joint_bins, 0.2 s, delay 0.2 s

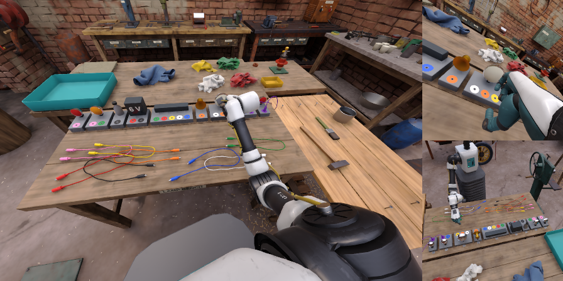R joints 29 19 100 10 -74 24, 607 -353 911, 27 8 -96, 91 -33 23, 28, tips 16 17 107, 16 76 107, 7 43 74, -10 40 66, -21 39 59. Torso joints 297. Base. Camera 100 -35 1391, 57 -27 -78, -39 -92 3

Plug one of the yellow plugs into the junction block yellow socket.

128 110 119 118 133 157 73 128 128 128 128 128 128 128 128 128 128 128 128 128 128 128 128 128 128 128
